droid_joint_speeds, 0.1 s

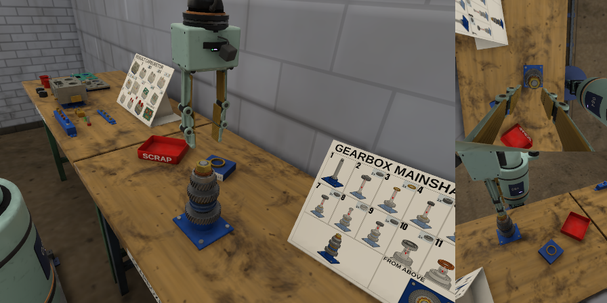R joints 19 14 130 2 35 79, 521 -160 285, 1 1 -100, -99 15 -1, 58. Torso joints 153. Camera 168 -640 578, 58 65 -50, 76 -64 5

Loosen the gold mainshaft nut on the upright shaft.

[0.11, 0.01, 0.01, 0.01, -0.02, 0.44, 0.67, 0.000]
